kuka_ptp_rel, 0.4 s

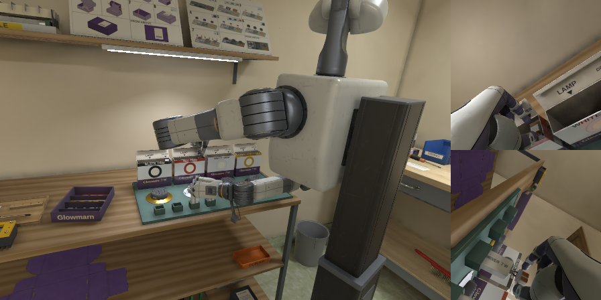R joints 24 8 -85 98 -55 -63 2, 454 121 107, 95 -25 -19, 26 96 3, 15, tips 16 27 125, 16 68 126, 7 45 64, -10 42 57, -22 41 52. L joints 70 11 -83 76 33 -65 63, 663 -45 158, 10 -1 -99, -98 18 -10, 6, tips 14 -32 124, 16 -61 125, 7 -45 63, -10 -43 56, -22 -42 51. Torso joints 790. Camera -304 657 564, 71 -63 -31, -65 -76 7

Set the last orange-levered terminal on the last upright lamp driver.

R: PTP_REL {A1 -4.11, A2 1.95, A3 1.96, A4 10.94, A5 8.03, A6 -5.57, A7 -6.08}
R: GRIP(17.6)
R: SET_thumb({thumb_x -1.0, thumb_y 1.1, thumb_z 0.0})
R: SET_index({index_x -1.1, index_y -2.2, index_z -0.1})
R: SET_middle({middle_x -1.0, middle_y -0.2, middle_z 5.2})
R: SET_ring({ring_x 0.1, ring_y -0.4, ring_z 3.7})
R: SET_little({little_x 0.7, little_y -1.0, little_z 4.1})
L: PTP_REL {A1 1.02, A2 7.03, A3 0.28, A4 12.97, A5 0.55, A6 -5.29, A7 2.84}
L: GRIP(6.1)
L: SET_thumb({thumb_x 0.4, thumb_y 1.2, thumb_z 0.1})
L: SET_index({index_x 0.2, index_y -1.2, index_z -0.1})
L: SET_middle({middle_x -0.4, middle_y 1.7, middle_z 7.6})
L: SET_ring({ring_x 0.2, ring_y 3.1, ring_z 5.8})
L: SET_little({little_x -0.1, little_y 1.2, little_z 5.1})
